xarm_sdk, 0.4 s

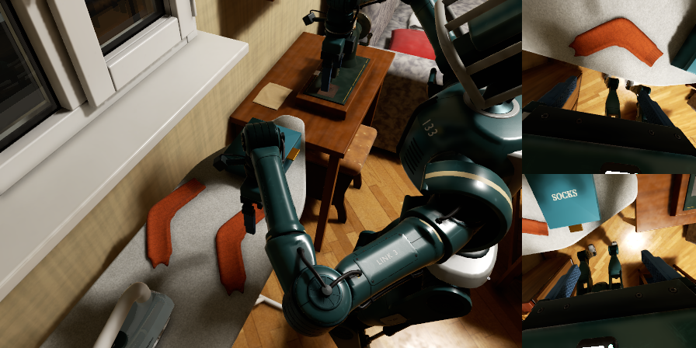R 381 -168 1171, 0 0 -100, 0 -100 0, 110. L 408 254 1073, 0 0 -100, 0 -100 0, 110. Base. Camera 201 736 1762, 27 -62 -74, -92 -39 0
right.set_servo_cartesian([381.4, -167.5, 1170.7, -180.0, 0.0, 0.0])
right.set_gripper_position(850)
left.set_servo_cartesian([408.3, 253.8, 1072.6, 180.0, 0.0, 0.0])
left.set_gripper_position(850)
base.move(0.0, 0.0, 0.0)

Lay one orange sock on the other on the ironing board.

right.set_servo_cartesian([381.3, -167.5, 1170.7, -180.0, 0.0, 0.0])
left.set_servo_cartesian([408.1, 253.8, 1072.6, 180.0, 0.0, 0.0])
base.move(25.0, 56.2, -2.1)
